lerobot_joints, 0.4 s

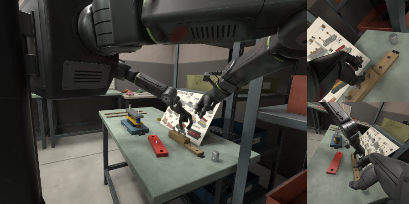R joints 98 83 -115 116 112 -39 -9, 423 -259 230, -21 31 -93, 82 57 0, 40, tips 12 13 105, 20 65 106, 5 66 106, -8 34 55, -17 33 50. L joints 78 -1 -111 64 55 -39 55, 566 -130 101, 0 0 -100, -83 56 0, 22, tips 12 -22 105, 20 -57 105, 5 -57 105, -8 -34 56, -18 -33 50. Torso joints 831. Base. Camera -130 -477 372, 76 63 -18, 64 -77 4
{"right_j1.pos": 98.5, "right_j2.pos": 82.5, "right_j3.pos": -114.5, "right_j4.pos": 116.4, "right_j5.pos": 112.0, "right_j6.pos": -39.5, "right_j7.pos": -9.4, "right_grip.pos": 49, "right_thumb_x.pos": 12.2, "right_thumb_y.pos": 13.0, "right_thumb_z.pos": 104.7, "right_index_x.pos": 20.3, "right_index_y.pos": 65.4, "right_index_z.pos": 105.6, "right_middle_x.pos": 5.5, "right_middle_y.pos": 65.6, "right_middle_z.pos": 105.6, "right_ring_x.pos": -8.0, "right_ring_y.pos": 34.2, "right_ring_z.pos": 55.2, "right_little_x.pos": -17.5, "right_little_y.pos": 32.8, "right_little_z.pos": 49.9, "left_j1.pos": 77.9, "left_j2.pos": -1.4, "left_j3.pos": -110.8, "left_j4.pos": 64.5, "left_j5.pos": 54.9, "left_j6.pos": -39.0, "left_j7.pos": 54.9, "left_grip.pos": 28, "left_thumb_x.pos": 12.4, "left_thumb_y.pos": -22.2, "left_thumb_z.pos": 104.8, "left_index_x.pos": 20.2, "left_index_y.pos": -56.7, "left_index_z.pos": 105.5, "left_middle_x.pos": 5.4, "left_middle_y.pos": -57.3, "left_middle_z.pos": 105.3, "left_ring_x.pos": -7.9, "left_ring_y.pos": -33.8, "left_ring_z.pos": 55.5, "left_little_x.pos": -17.8, "left_little_y.pos": -32.8, "left_little_z.pos": 50.4, "t1.pos": 831.0, "forward.pos": 0.0, "left.pos": 0.0, "turn_left.pos": 0.0}

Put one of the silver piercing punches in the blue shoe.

{"right_j1.pos": 98.6, "right_j2.pos": 82.6, "right_j3.pos": -114.5, "right_j4.pos": 116.5, "right_j5.pos": 112.0, "right_j6.pos": -39.6, "right_j7.pos": -9.3, "right_grip.pos": 50, "right_thumb_x.pos": 12.6, "right_thumb_y.pos": 12.3, "right_thumb_z.pos": 104.7, "right_index_x.pos": 20.3, "right_index_y.pos": 65.4, "right_index_z.pos": 105.6, "right_middle_x.pos": 5.4, "right_middle_y.pos": 65.6, "right_middle_z.pos": 105.5, "right_ring_x.pos": -8.0, "right_ring_y.pos": 34.2, "right_ring_z.pos": 55.2, "right_little_x.pos": -17.3, "right_little_y.pos": 32.9, "right_little_z.pos": 50.0, "left_j1.pos": 73.1, "left_j2.pos": -2.1, "left_j3.pos": -108.3, "left_j4.pos": 60.7, "left_j5.pos": 51.4, "left_j6.pos": -38.3, "left_j7.pos": 52.8, "left_grip.pos": 28, "left_thumb_x.pos": 12.5, "left_thumb_y.pos": -21.9, "left_thumb_z.pos": 104.9, "left_index_x.pos": 20.2, "left_index_y.pos": -56.9, "left_index_z.pos": 105.5, "left_middle_x.pos": 5.4, "left_middle_y.pos": -56.7, "left_middle_z.pos": 105.2, "left_ring_x.pos": -7.9, "left_ring_y.pos": -33.1, "left_ring_z.pos": 55.1, "left_little_x.pos": -17.6, "left_little_y.pos": -32.8, "left_little_z.pos": 50.5, "t1.pos": 830.1, "forward.pos": 0.1, "left.pos": -0.1, "turn_left.pos": 0.0}
